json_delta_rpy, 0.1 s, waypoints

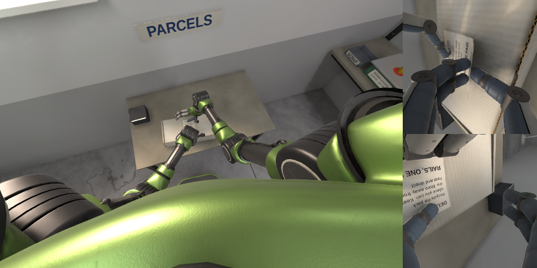R 546 16 943, 2 74 -67, 1 67 74, 86, tips 0 -52 146, 12 52 147, -12 52 147. L 462 -11 918, 70 -2 -72, -72 1 -70, 0, tips 0 7 145, 12 -8 147, -12 -8 147. Base. Head -12 69. Camera 87 -12 1814, 35 -7 -93, -20 -98 0

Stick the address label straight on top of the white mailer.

{"right": {"position": {"x": -0.2, "y": 0.3, "z": -0.9}, "rotation": {"roll": 0.3, "pitch": 0.1, "yaw": -0.1}, "grip": 0.71, "thumb": {"thumb_x": 0.0, "thumb_y": -1.2, "thumb_z": 0.1}, "index": {"index_x": 0.0, "index_y": -0.4, "index_z": -0.1}, "middle": {"middle_x": 0.0, "middle_y": -0.2, "middle_z": 0.1}}, "left": {"position": {"x": 0.3, "y": 0.2, "z": 0.5}, "grip": 0.22, "thumb": {"thumb_x": 0.0, "thumb_y": 19.3, "thumb_z": 0.1}, "index": {"index_x": 0.0, "index_y": -13.4, "index_z": -0.4}, "middle": {"middle_x": 0.0, "middle_y": -12.5, "middle_z": -0.4}}, "base": {"forward": 0.9, "left": -0.2, "turn_left": 0.0}, "head": {"pan": -0.7, "tilt": -0.4}}
